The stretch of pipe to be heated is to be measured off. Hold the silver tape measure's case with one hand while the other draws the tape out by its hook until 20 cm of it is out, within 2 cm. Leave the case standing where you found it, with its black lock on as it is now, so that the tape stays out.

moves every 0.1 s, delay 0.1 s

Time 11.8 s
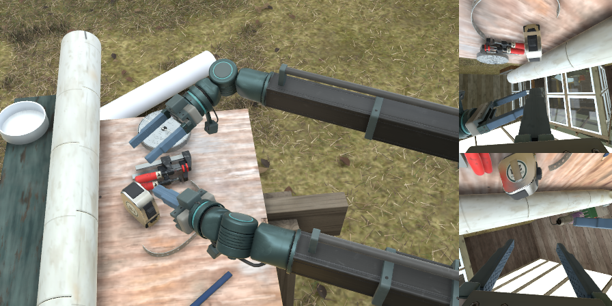C550 R452715436427528438551463422080e522695467 L462720416434537565430500429000e528695368

R501522500e500521500 L500522499e499521500
R501522499e500522499 L500522500e499522500
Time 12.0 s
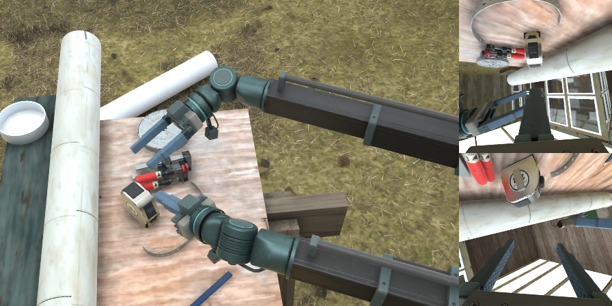C550 R452721437427528438551463422080e522703467 L462727416434537565430500429000e528703368

R501522499e500522499 L501522500e499522501
R501521500e500522500 L501521500e500522500
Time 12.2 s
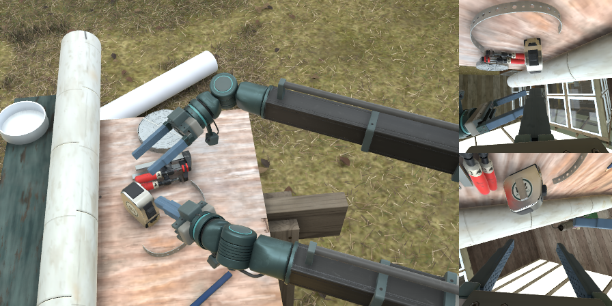C550 R452725436427528438551463422080e522705467 L462730416434537565430500429000e528705368

R501518500e500521500 L501519499e500521500
R501515500e500520501 L501515499e501520499
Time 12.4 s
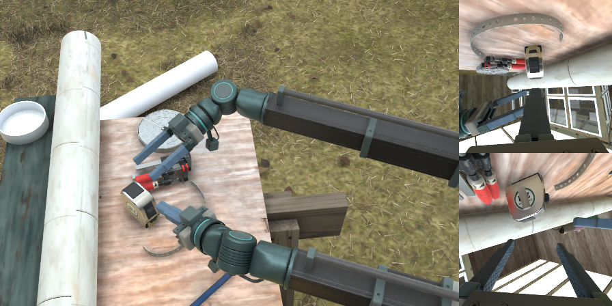C550 R452731436427527438551463423080e522713467 L462736416434537565430500429000e528713368

R501511500e500515500 L501511500e500515500
R501507500e500510500 L501507500e500510500
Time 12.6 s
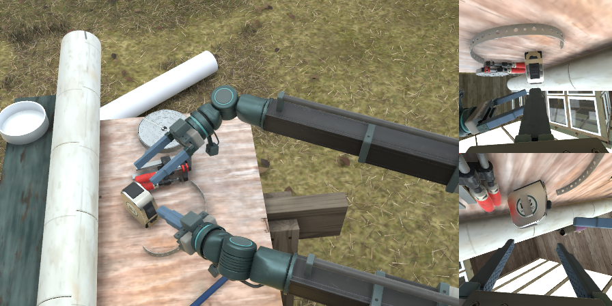C550 R452734436426527438551463423080e522716467 L462739416433536565430500429000e528716367

R501503500e500505500 L501503500e499505501
L501500500
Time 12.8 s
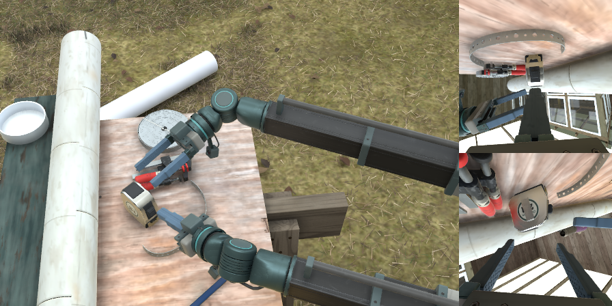C550 R452735436426527438551463423080e522717467 L462740416433536565430500429000e528717367

hold
hold
R500498499
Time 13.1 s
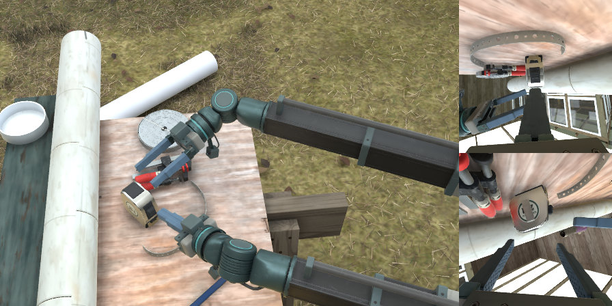C550 R452735437426527438551463423080e522718467 L462741416433536565430500429000e528718367

hold
R500499499
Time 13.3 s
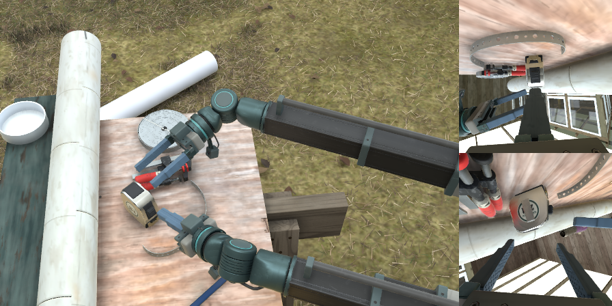C550 R452735436426527438551463423080e522718467 L462741416433536565430500429000e528718368

R497504497501499498500
R494509495503498496500
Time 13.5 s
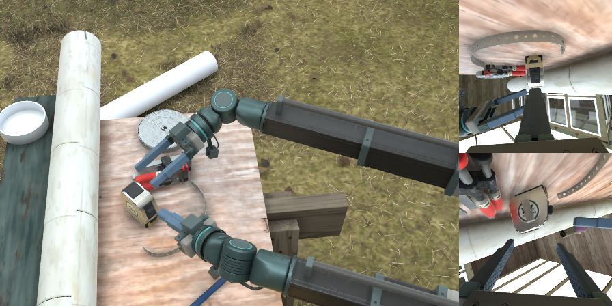C550 R452735436427527438551463423080e522718467 L462741416433536565430500429000e528718368

R491513494504497494500 L500499499
R491514494504497494500
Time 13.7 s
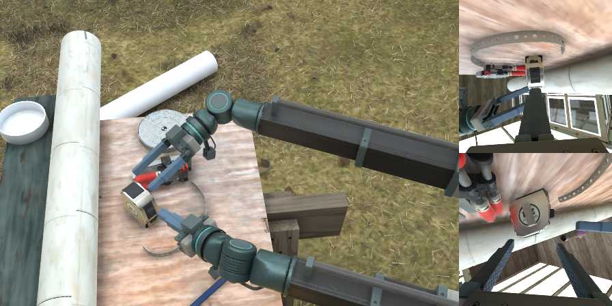C550 R450738435429532437551463423080e519718466 L462741416433536565430500429000e528718367

R492513494504497494500 L501500500500500500500
R494512495504497494500
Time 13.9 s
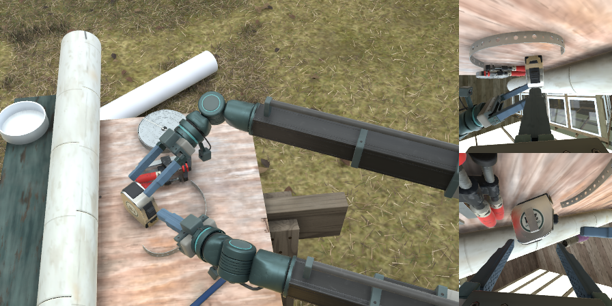C550 R448741434432537437551463423080e515718466 L462741416433536565430500429000e528718367

R495510496503498495500
R497506497503498496500 L500499500500500500500
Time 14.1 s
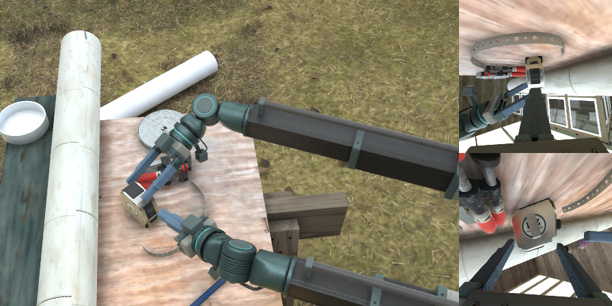C550 R446745433435542436552462423080e512718465 L462741416434536565430500429000e528718368

R499503499
R500501500501500498500 L501499500500500500500
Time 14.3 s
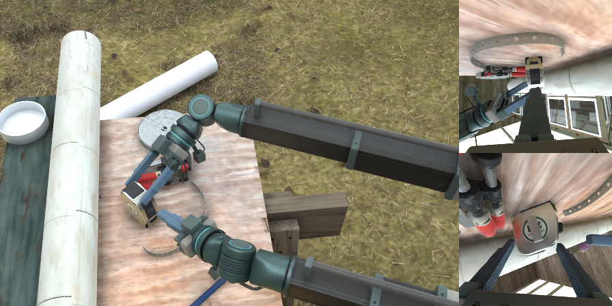C550 R445746432437544436552463423080e509718464 L462741416434537565430500429000e528718368

hold
hold
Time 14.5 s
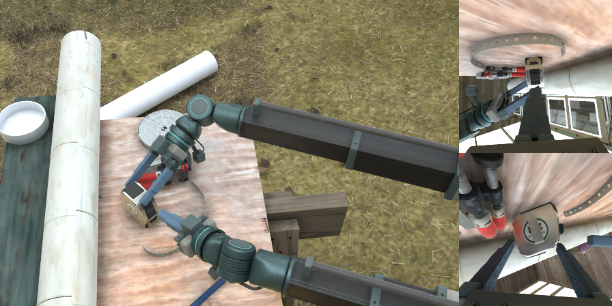C550 R445747432437545436551462423080e509718464 L462741416434537565430500429000e528718368

R500498500 L501498500500500500500
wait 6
R501498500501500500497
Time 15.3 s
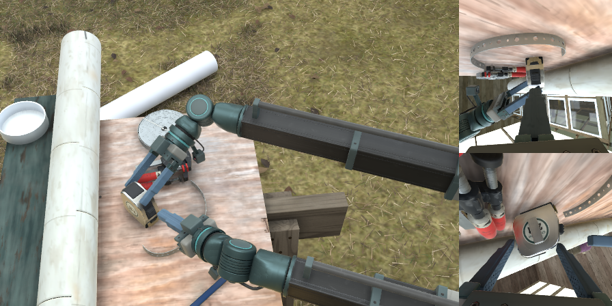C550 R445747432438545436551462423080e509718464 L462741416434537565430500429000e528718368

hold
hold
hold
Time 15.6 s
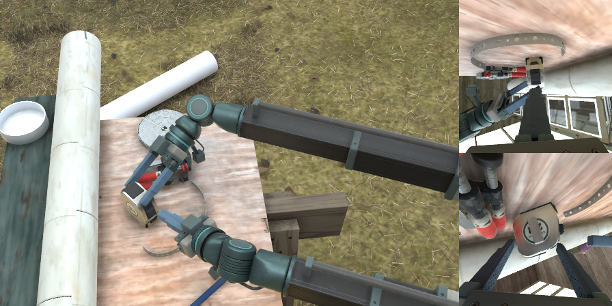C550 R445747432438545436551462423078e509718464 L462741416434537565430500429000e528718368

R500499501501500500497
hold
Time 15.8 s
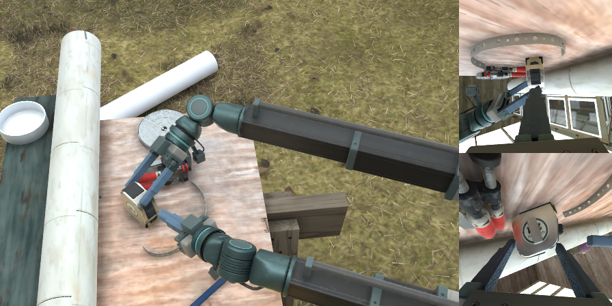C550 R446747432438545436552462423076e509718464 L463741416434537565430500429000e528718368

R500499501501500500497 L501498500
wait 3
L499506501497500497500
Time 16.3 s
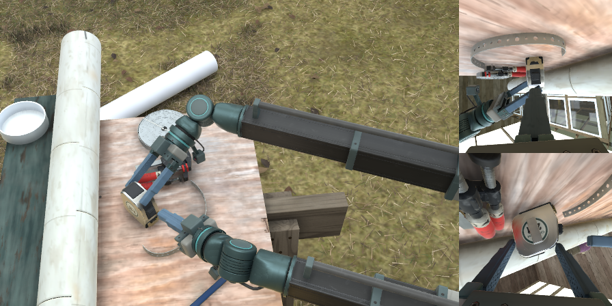C550 R446747432438545436552462423076e509718464 L463741416434537565430500429000e528718368

L498514502494501494500
L496520504492501492500
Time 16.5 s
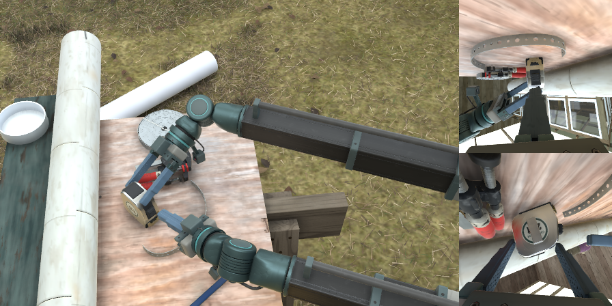C550 R446747432438545436552462423076e509718464 L462743416434539565430500429000e528718368

L494524505490500491500
R500499502 L493522508491500491500
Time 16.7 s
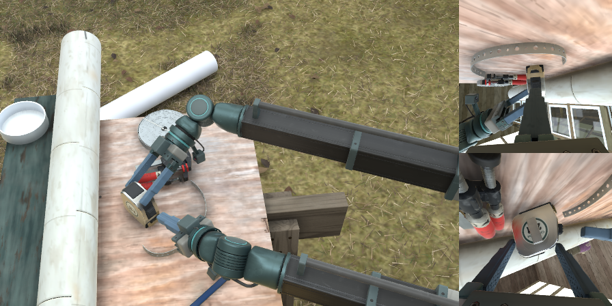C550 R446747432438545436552462423076e509718464 L461748417438548562429500429000e523718372

L492518509492500492500
L492511508495500495500
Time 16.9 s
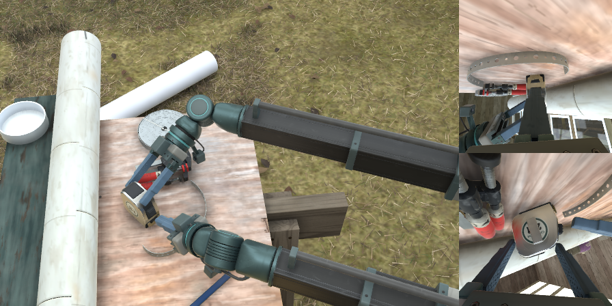C550 R446747432438545436552462423076e509718464 L460752419441554559429500429000e521718374

L493504507
L495499505
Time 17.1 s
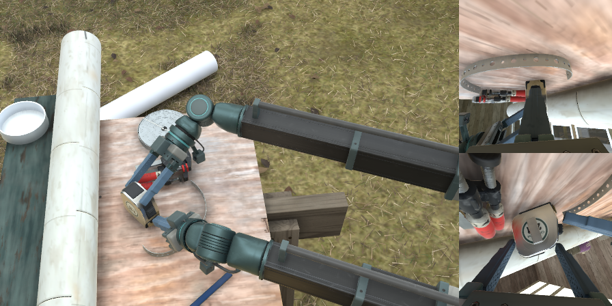C550 R446747432438545436552462423076e509718464 L458755421443559557429500429000e517718377

L497496504
L499494502501500502500
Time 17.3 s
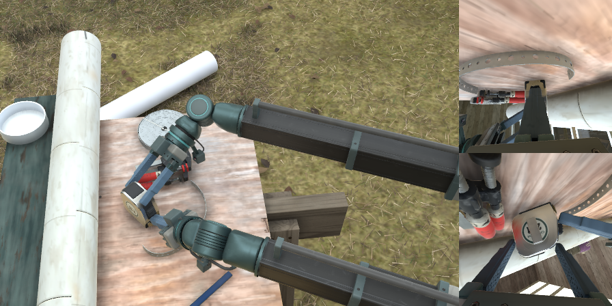C550 R446747432438545436552462423076e509718464 L456756422443560557429500429000e516718378

R500499501 L500492501503500503500
L500491501503500503500
